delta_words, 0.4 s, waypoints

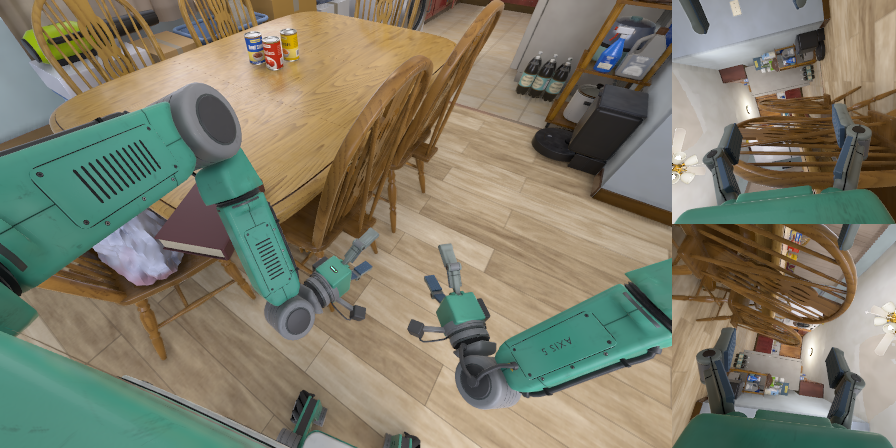R 201 502 312, -15 0 99, 0 -100 0, 101. L 72 516 355, 74 4 67, -3 100 -3, 101. Base. Head 20 50. Camera 1303, -1 77 64, 100 1 0

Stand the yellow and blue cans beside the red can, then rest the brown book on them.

R left 1 near 1 tipaway 0 L left 1 up 1 tipaway 0 B451600523 E501500
